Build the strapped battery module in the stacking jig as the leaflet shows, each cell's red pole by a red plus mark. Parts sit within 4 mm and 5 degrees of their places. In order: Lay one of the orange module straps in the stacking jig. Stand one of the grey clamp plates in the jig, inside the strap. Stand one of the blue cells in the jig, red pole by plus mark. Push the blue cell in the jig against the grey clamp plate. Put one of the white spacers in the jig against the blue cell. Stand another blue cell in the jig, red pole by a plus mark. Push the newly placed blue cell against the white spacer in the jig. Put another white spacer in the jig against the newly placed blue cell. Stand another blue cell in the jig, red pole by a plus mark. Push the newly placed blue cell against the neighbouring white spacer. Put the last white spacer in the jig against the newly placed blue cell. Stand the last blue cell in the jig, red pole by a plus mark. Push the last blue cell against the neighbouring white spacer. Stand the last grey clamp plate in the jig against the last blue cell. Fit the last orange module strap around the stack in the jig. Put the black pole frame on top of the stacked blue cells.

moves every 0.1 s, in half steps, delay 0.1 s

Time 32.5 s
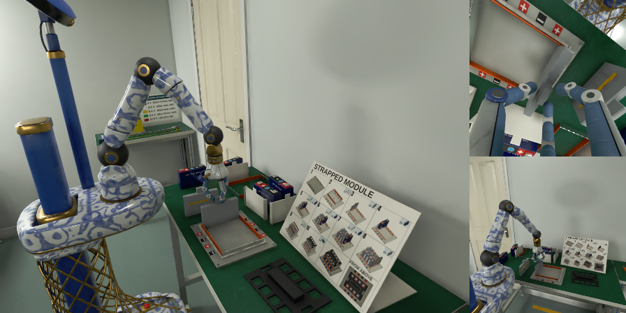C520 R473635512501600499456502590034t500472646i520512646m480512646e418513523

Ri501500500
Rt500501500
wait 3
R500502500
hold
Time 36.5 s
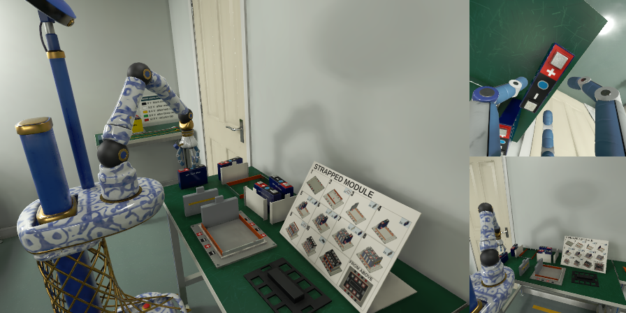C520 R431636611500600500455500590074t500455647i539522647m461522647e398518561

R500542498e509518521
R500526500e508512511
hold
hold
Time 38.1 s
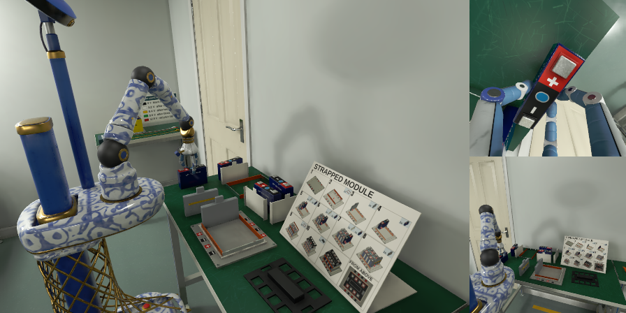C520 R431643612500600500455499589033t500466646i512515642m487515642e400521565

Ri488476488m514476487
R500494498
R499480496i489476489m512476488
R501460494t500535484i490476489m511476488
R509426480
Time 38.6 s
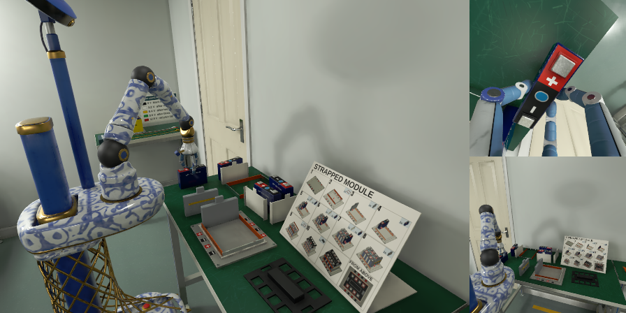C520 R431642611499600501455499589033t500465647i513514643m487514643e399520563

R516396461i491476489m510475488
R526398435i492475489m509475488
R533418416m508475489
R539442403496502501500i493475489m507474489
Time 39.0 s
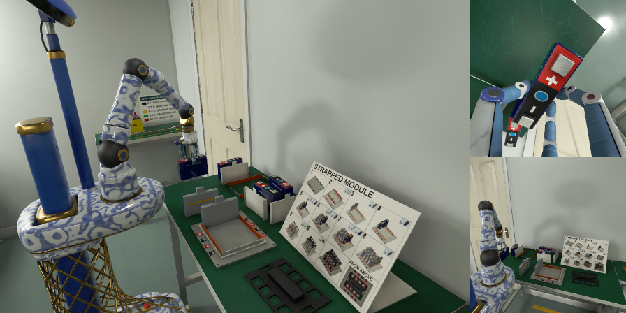C520 R435624602500600501455499589033t500464647i513514643m487514643e396510548

R540454396t500536483i494475490
R540460394i495474490m506474489
R542462396498500498500t500536484i479482483m521482482
R542462396
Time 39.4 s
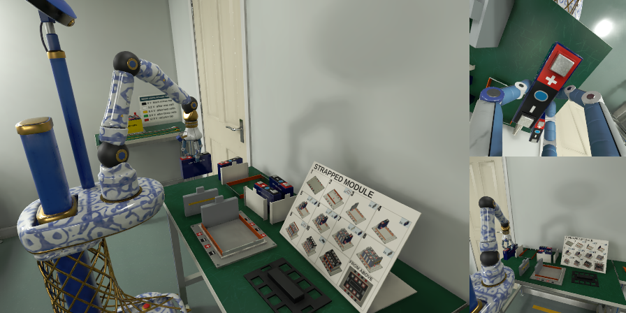C520 R442616583499600501455499590033t500464647i514513643m487513643e394506538

R542462396
R542460394i485481486m514481487
R542460394i488480488m512480488
R542462394496502499500
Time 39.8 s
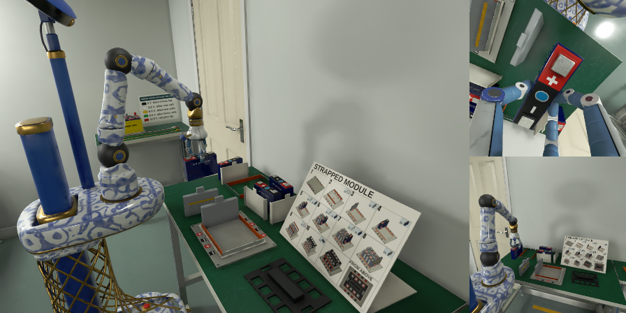C520 R452609558500600500455500590029t500465647i507515640m493515640e390503525

R544466396i486481487m514481487
R546470395
R546474393
R546476393
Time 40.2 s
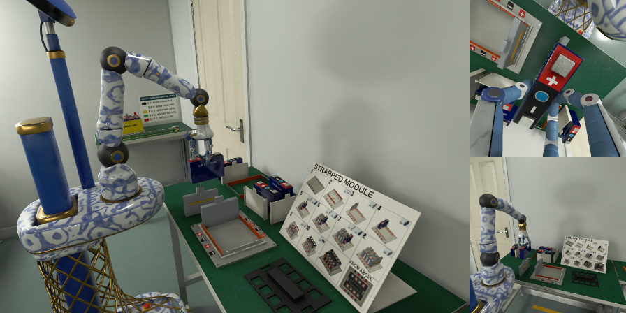C520 R460604539500600499456501590029t500465647i507515640m493515640e390502522

R548480395
R550488395
R550500397
R543528406e564520508
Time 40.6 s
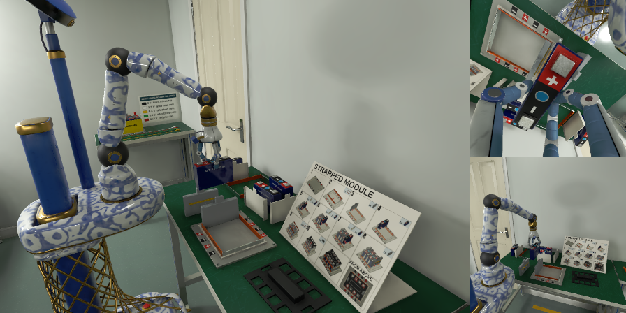C520 R470601517500600499456501590029t500465647i507515640m493515640e396504521

R536554423
R525574451
R512580476
R503584493
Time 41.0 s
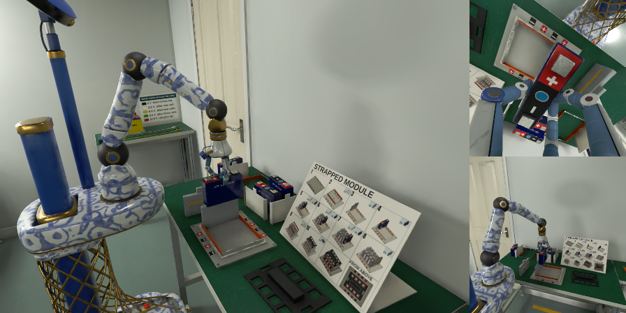C520 R479614500500600499456501590029t500465647i507515640m493515640e413510522

R500580502
R498566502
R498546502
R498520502
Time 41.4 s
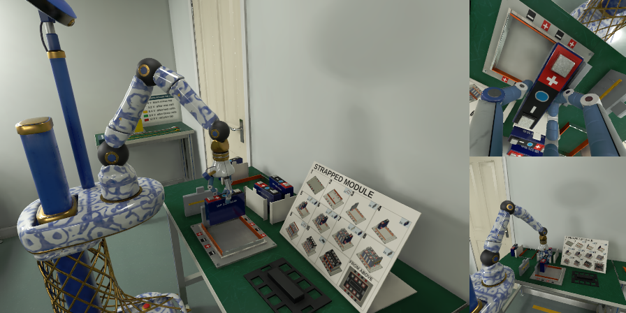C520 R479631499500600498456502590029t500465647i507515640m493515640e422515522

R498502502
hold
hold
R497504507496502501500
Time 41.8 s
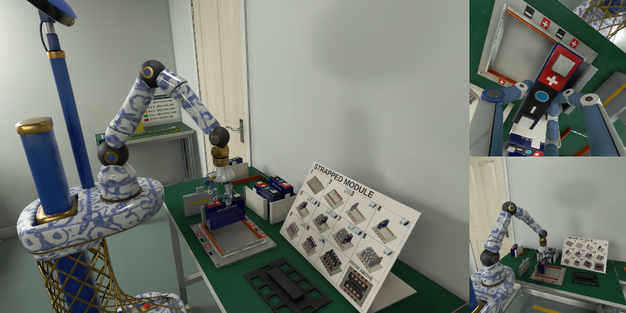C520 R479633499501600498456502590029t500465647i507515640m493515640e422515522

R496518511492502503500
R497526509
R500524502
R500520498
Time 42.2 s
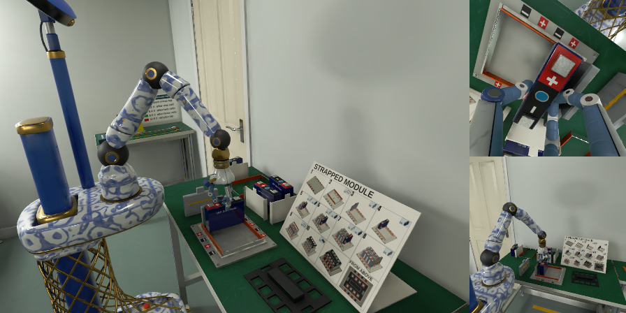C520 R479638501499600495457504590029t500465647i507515640m493515640e426518524

R498514500
R498504502
hold
hold
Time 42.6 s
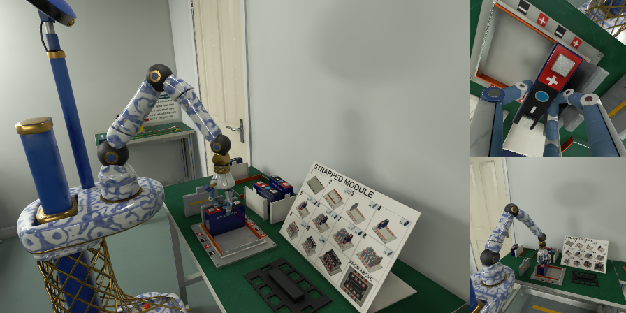C520 R478641500499600495457504590029t500465647i507515640m493515640e427519524

R500494500
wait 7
R500500500t500525490i489487491m511487491
Rt500508498i497496498m503496498
Rt500499500i501500500m499500500
Rt500498500i501500500m499500500
Rt500498500i502500500m498500500
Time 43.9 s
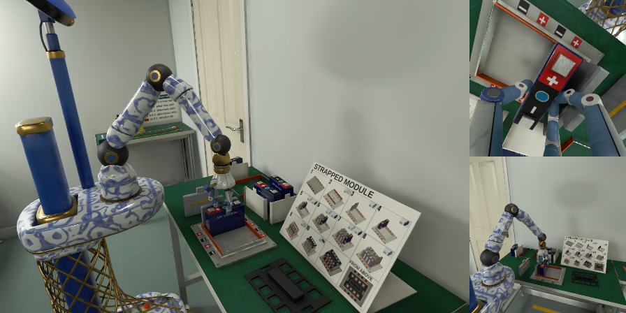C520 R479641501499600495457504590033t500464647i508516641m492516640e427519524

Rt500498500i502500500m498500500
Rt500495499i511503502m489503502
Rt500494500i523506505m477506505
Rt500497500i526507505m473507506
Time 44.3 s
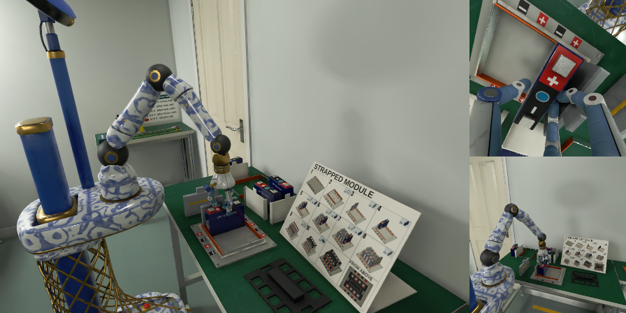C520 R478641501499600495457504590042t500459647i514518642m487518641e427519524

Rt500501500i518502503m475505504
Rt500504500i507498502m491500502
Rt500503500i500497501m500497500
Ri499498500m504497500
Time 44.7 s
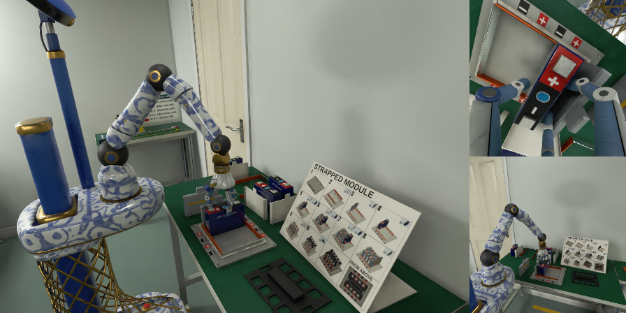C520 R479641501499600495457504590066t500460647i535520647m463522647e427519524

hold
Rm502499500
R498496500t500497500i503502500m498502500
R498484500t500491500i508505500m493505500
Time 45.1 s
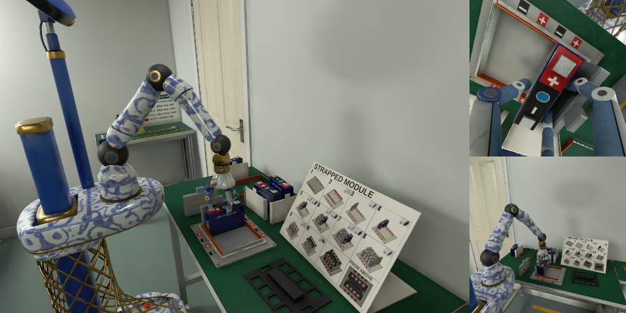C520 R478641501499600495457504590064t500460647i534520646m465520647e427519524

R500470498t500486500i512507500m488507500
R502462498504500501500t500483500i515509500m485509500
R502464498511500504500t500483500i516509500m484509500
R502480498522500511500t500482500i516509500m484509500
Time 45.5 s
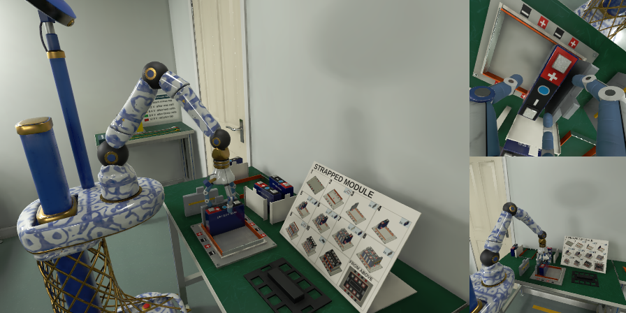C520 R479634500498600498457501590101t500441647i550529647m450529647e424516522

R501496496531500515500
R503506493537500518500
R503508491541500518500
R504508489544502519500
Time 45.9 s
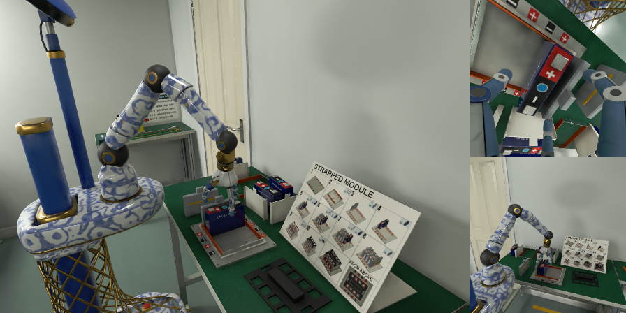C520 R479635500486596523458474587125t500429647i561535647m439535647e431521512

R506508487544502519500
R508512485544502519500
R508514485541500518500
R507516483541500518500e545580438
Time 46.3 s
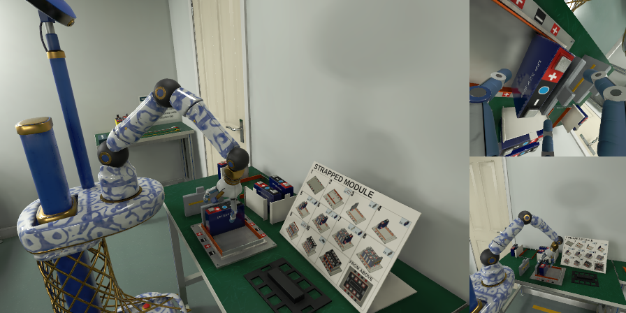C520 R480636498475585547464447576125t500429647i561535647m439535647e438530501

R507516481542502520500e541590439
R507520481542502520500
R507520483541502518500e523600429
R503518491533502515500e510582436
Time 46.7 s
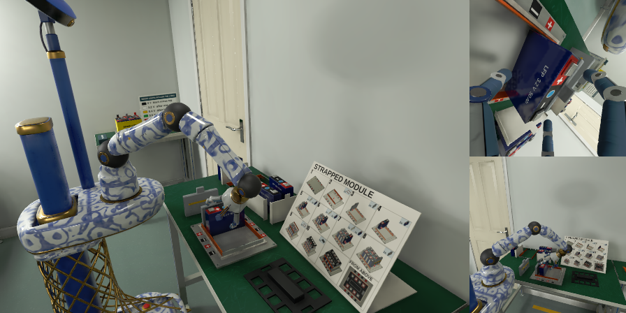C520 R481639495465563570473422557125t500429647i561535647m439535647e446548488

R498514500524500510500e498556450
R490506516e494516473
R488502524504500501500
R485500531
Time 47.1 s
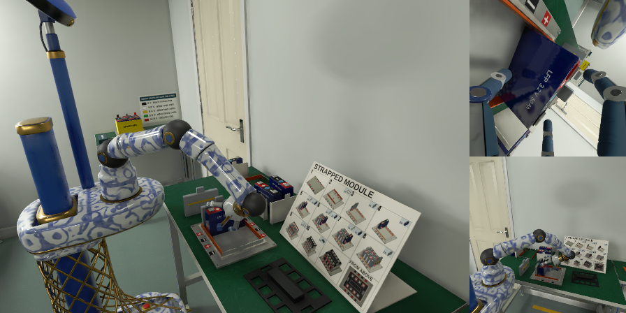C520 R480641497462550578478413545125t500429647i561535647m439535647e447559478

R485500531
R487498531
R485498533t500502500
R485500533t500504501
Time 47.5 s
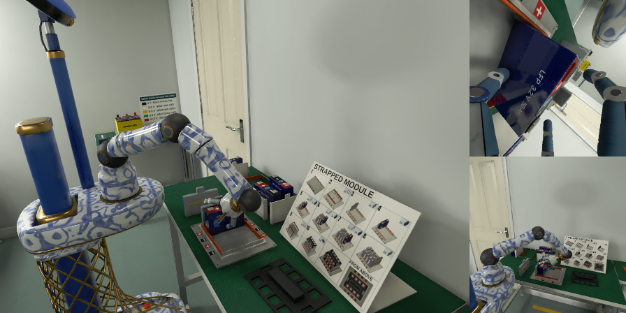C520 R477641503463551578478414546128t500425646i561535647m439535647e446554480

R486502529502500502500t500506501
R491500518
Rt500507502
Rt500508502
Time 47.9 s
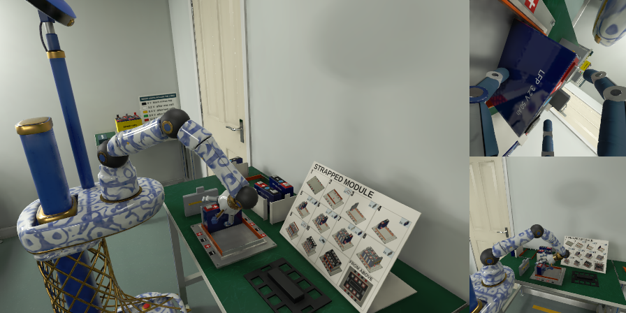C520 R476641505463551577478414546128t500425645i561535647m439535647e445552482

Rt500509502
R497500505t500506502i497499500m502499500
R503500493t500504501i493496500m507496500
R509494482t500503501i490494500m509495500
R509472482i490494500m509495500
R504442489i490494500m509495500
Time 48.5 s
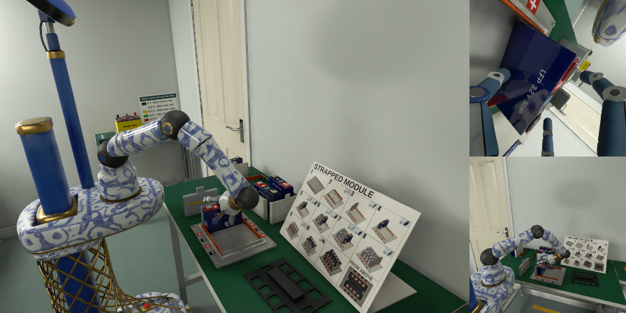C520 R477640504462550578478414545117t500428646i555532647m445532647e446554481

R501412496i490494500m509494500
R502394502500500500500i490494500m510494500
R505392517498500498500i490494500m510494500
R512402539493500497500i490494500m510494500e474434543
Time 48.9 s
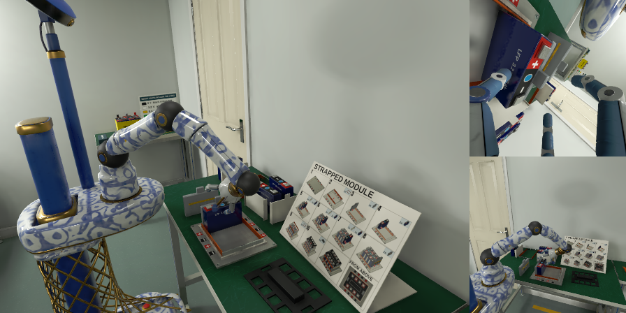C520 R477624503463550578478414545099t500428647i542524647m456525647e441544482

R523430569487500494500i490494500m511494500
R533460594481500493500i489494500m511494500
R538484607478500489500i489494500m511494500
R538494611478500489500t500503501i493496500m508495500
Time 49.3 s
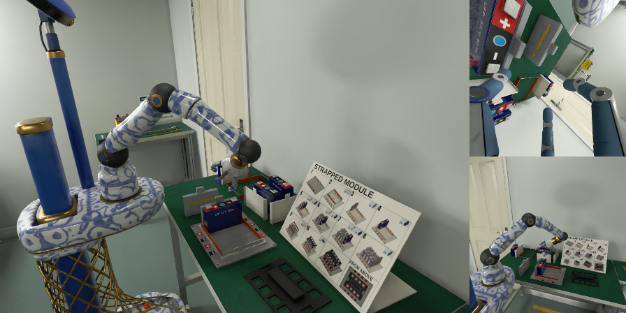C520 R483609518465561571474420555078t500428646i529517647m470517647e437530496

R538496611478500487500t500521500i491495496m510494496
R538498611476500488500t500512500i498499500m503499500
R536500612476502488500t500512499i498499500m502499500
R532502612476502488500t500509500i500500502
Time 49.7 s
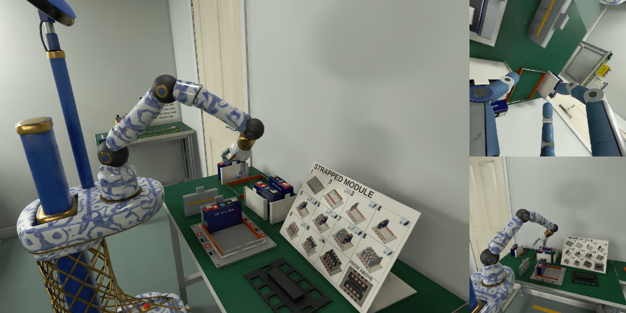C520 R491609541470574560468433567056t500443647i521512646m478513646e436527510

R526508613475502486500t500513500
R517512617473502486500t500512500
R509518618471502484500t500512500
R503524617471500484500t500512500
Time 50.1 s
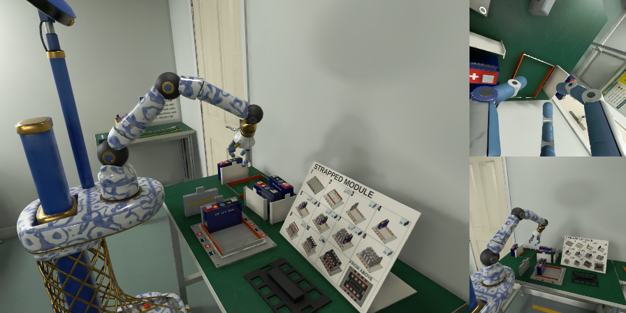C520 R496610562477585547464447577047t500455647i521512647m478512646e436526521

R494528614471500484500t500513500e484510592
R486534612469502485500t500513500
R477538611469502485500t500509497i489493495m512493496
R473540608469502485500t500518492i476486486m525486487
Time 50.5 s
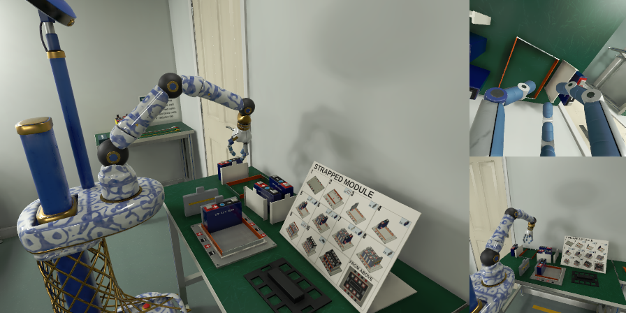C520 R494618589487596525460472587035t500473647i521512647m479512646e432530545

R473542606471500484500t500503499i498499499m502499499
R474540600473500484500t500497503i511506505m490506505
R478532578478500487500i514509507
R484522553484500490500m492505503
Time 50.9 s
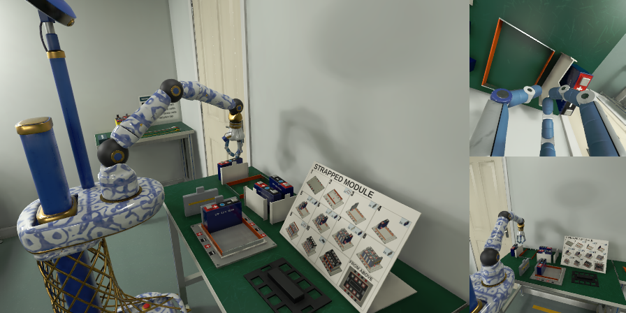C520 R490626607496600507458492591018t500479645i513507644m487508644e429536559

R492512528
hold
hold
R500498498500500500500
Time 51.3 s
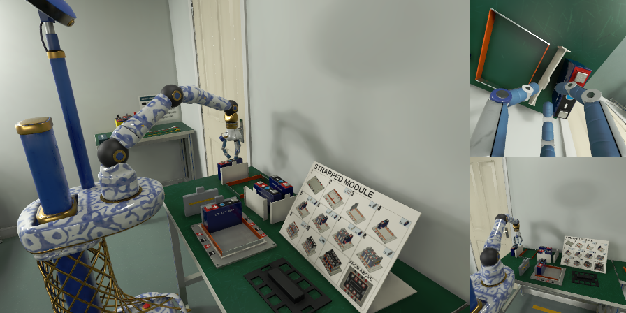C520 R488629615500600500458500591033t500476647i521512647m479512647e427541566

hold
R500504498
R502518498
R502534498
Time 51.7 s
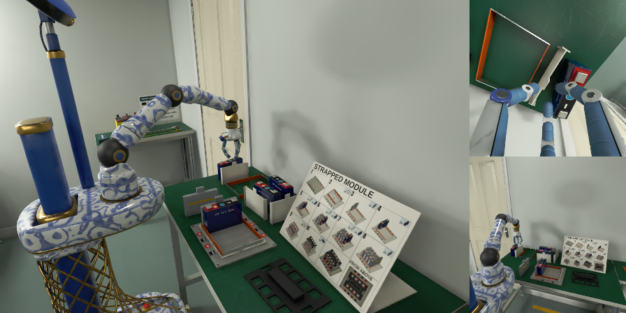C520 R488629614500600500458500591033t500476647i521512647m479512647e427542566

R500540500
R500536500
R500520500
hold
